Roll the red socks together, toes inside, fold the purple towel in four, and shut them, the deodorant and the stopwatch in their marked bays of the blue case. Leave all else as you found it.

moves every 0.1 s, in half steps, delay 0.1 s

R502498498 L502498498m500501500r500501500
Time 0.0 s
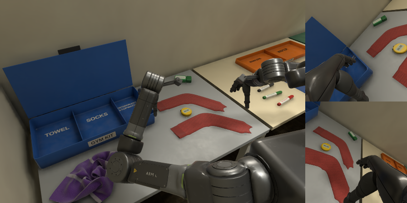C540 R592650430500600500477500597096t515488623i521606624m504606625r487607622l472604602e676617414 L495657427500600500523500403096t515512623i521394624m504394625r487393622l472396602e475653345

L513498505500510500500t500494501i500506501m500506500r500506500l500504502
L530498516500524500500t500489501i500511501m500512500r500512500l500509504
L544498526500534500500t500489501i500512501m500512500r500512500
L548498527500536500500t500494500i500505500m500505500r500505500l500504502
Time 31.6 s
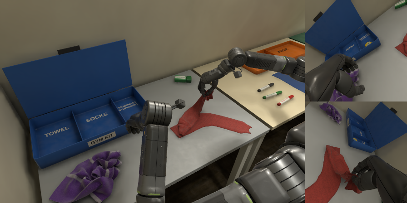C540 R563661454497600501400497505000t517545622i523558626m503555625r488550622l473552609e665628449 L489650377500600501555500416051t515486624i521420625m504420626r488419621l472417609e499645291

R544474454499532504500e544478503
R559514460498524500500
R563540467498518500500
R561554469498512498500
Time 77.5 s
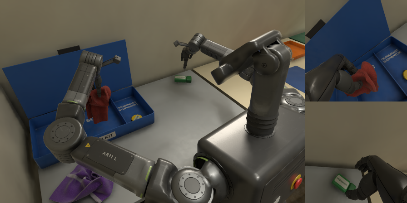C540 R542665534487599508500492600070t515505624i521589625m504589625r487590621l472591608e608628452 L433643435502600497549496413009t514474625i520449626m505449626r487451623l472410609e442610337

R502550500 L491586504e497536496
L495584507502500502500
R502498498 L490572522505500503500
L481564538507500503500
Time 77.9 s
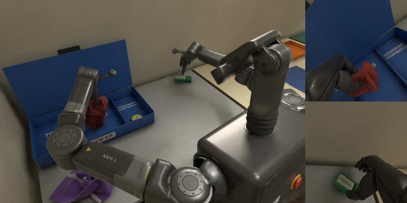C540 R542675536486599509502491600070t515505624i521589625m504589625r487590621l472591608e605633451 L428660436502600497548497412009t514474625i520449626m505449626r487451623l472410609e442617337

L475556550507500505500
L473554550507500505500
L473552550509500504500
L475548546511500506500
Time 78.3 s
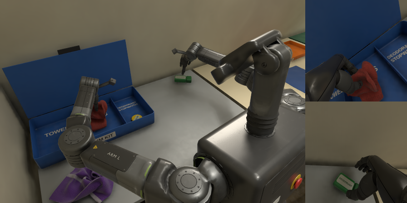C540 R542676536486599509502491600070t515505624i521589625m504589625r487590621l472591608e605633451 L423673446500600501548501412009t514474625i520449626m505449626r487451623l472410609e445624345

L486540523519500513500
L500530498528500517500e480524459
L511522473536500519500
L519516464536500519500
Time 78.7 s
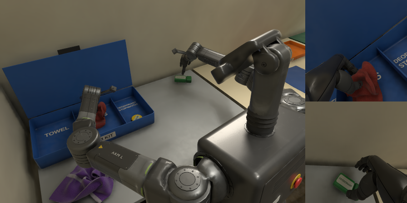C540 R542676537486599509502491600070t515505624i521589625m504589625r487590621l472591608e606633451 L420682452492599513547516413009t514473625i520449626m505449626r487451623l472410609e446630345

L523514461536500519500
L521514463536500519500
L519514464536500519500
L518512466534500518500m500506497l500501500
